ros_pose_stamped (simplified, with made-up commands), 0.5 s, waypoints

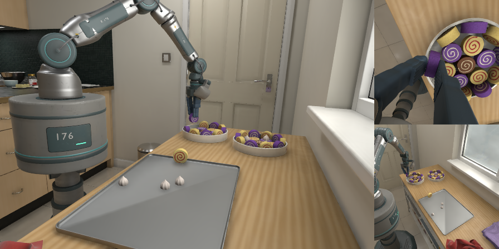R 100 606 94, 0 0 -100, 100 2 0, 19. Base. Camera 1081 -136 335, -79 56 -23, 57 82 3
pose: {position: {x: 0.1001, y: 0.6057, z: 0.0942}, orientation: {x: 0.699, y: 0.715, z: 0.001, w: 0.003}}
gripper: {position: 0.0189}
base: {forward: 0.0000, left: 0.0000, turn_left: 0.000}

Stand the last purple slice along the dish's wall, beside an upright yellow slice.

pose: {position: {x: 0.1017, y: 0.6066, z: 0.0528}, orientation: {x: 0.699, y: 0.715, z: 0.001, w: 0.002}}
gripper: {position: 0.0187}
base: {forward: 0.0001, left: -0.0001, turn_left: 0.000}
